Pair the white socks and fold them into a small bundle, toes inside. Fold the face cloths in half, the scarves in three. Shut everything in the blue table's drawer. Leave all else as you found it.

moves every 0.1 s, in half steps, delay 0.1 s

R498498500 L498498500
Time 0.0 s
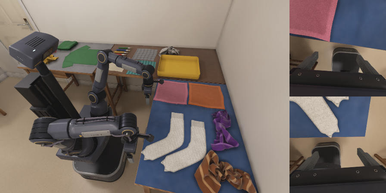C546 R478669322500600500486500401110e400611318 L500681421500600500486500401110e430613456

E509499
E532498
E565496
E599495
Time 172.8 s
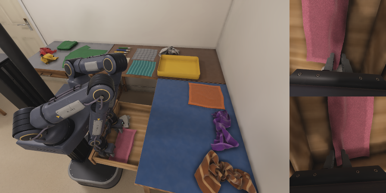C546 R436717333515599497597485480019e454586348 L445717374514599497403515521019e461586391

R484494504 L482494504
R482492504 L482490502
R482486502500500500503 L484486504500500500503
R488476502 L488476504
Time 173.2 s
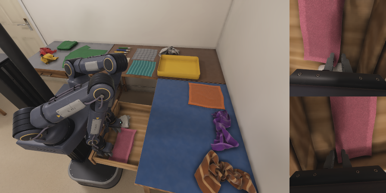C546 R433715334515599497597485479019e453586350 L442715374514599497403515521019e461585391

R492466501500500500508 L492466501500500500508
R498452502 L498452498
R504440499500500500506 L506442499500500500505
R514434498 L514434498e450418503
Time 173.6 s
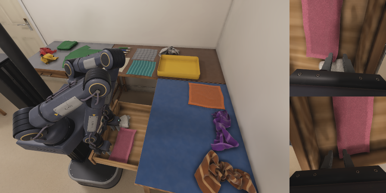C546 R432707334515599497597485479033e448574348 L441707375514599497403515521032e456575393

R523430495 L524430497e436410501
R537428491 L537428493e432414503
R549430489 L549430489e454432529
R557438488 L559438486e492458562
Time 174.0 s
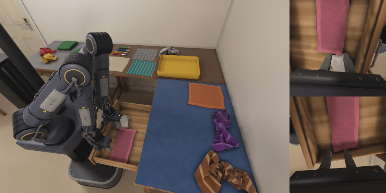C546 R439693333515599497597485479033e436555341 L447693374515599497403515521032e444557395

R559448488 L559450488e521484580
R553464491 L550466493e527498565
R541476492 L539476492
R522490495 L522488495
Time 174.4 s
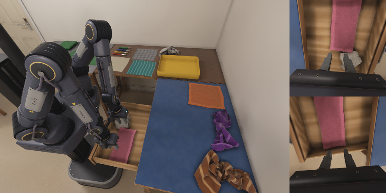C546 R450683330515599497597485480033e429547334 L459683371514599497403515521032e448555408

hold
hold
hold
hold
hold
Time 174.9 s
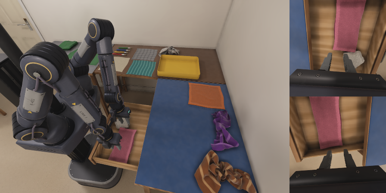C546 R452682330515599497597485480033e429547333 L461682370514599497403515521032e448555409

B504505500
B512513500
L501500504 B520522500
B528530500
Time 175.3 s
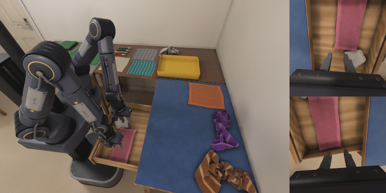C546 R457682334515599497597485479033e434547337 L466682374515599497403515521032e453555413

R501498504 B534538500
B539544500
B543548500
B545549500
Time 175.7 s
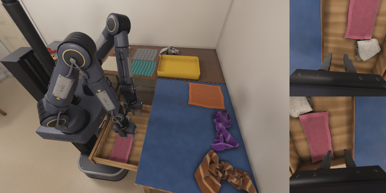C546 R475682349515599497597485480033e452547353 L484682390514599497403515521032e472555429

B545549499
B543547499
B541545500
B537541500
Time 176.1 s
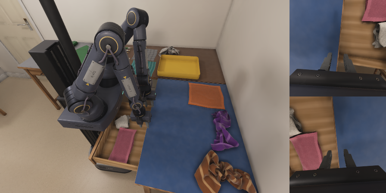C546 R496682366515599497597485479033e472547370 L505682407514599497403515521032e492555445

B531534500
B523525500
R493498497500500500500 B515517500
hold
